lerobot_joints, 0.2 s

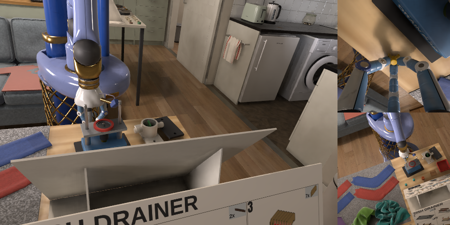R joints 17 25 -4 133 4 22 66, 367 -118 817, 0 0 -100, -2 -100 0, 8, tips 0 -15 146, 12 8 146, -5 3 146. Torso joints 504. Base. Camera 980 -381 1285, -61 61 -52, 65 75 12
{"j1.pos": 17.3, "j2.pos": 24.7, "j3.pos": -4.1, "j4.pos": 133.2, "j5.pos": 4.1, "j6.pos": 22.3, "j7.pos": 66.4, "grip.pos": 5, "thumb_x.pos": 0.0, "thumb_y.pos": -15.3, "thumb_z.pos": 146.3, "index_x.pos": 12.1, "index_y.pos": 8.1, "index_z.pos": 146.4, "middle_x.pos": -4.9, "middle_y.pos": 2.8, "middle_z.pos": 145.6, "t1.pos": 503.7, "forward.pos": 0.0, "left.pos": 0.0, "turn_left.pos": 0.0}

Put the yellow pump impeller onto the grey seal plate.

{"j1.pos": 16.8, "j2.pos": 21.7, "j3.pos": -4.7, "j4.pos": 133.1, "j5.pos": 3.7, "j6.pos": 25.4, "j7.pos": 66.7, "grip.pos": 0, "thumb_x.pos": 0.0, "thumb_y.pos": -12.6, "thumb_z.pos": 145.1, "index_x.pos": 8.2, "index_y.pos": 4.4, "index_z.pos": 144.6, "middle_x.pos": -2.6, "middle_y.pos": 1.7, "middle_z.pos": 144.4, "t1.pos": 503.7, "forward.pos": 0.2, "left.pos": 0.1, "turn_left.pos": 0.0}
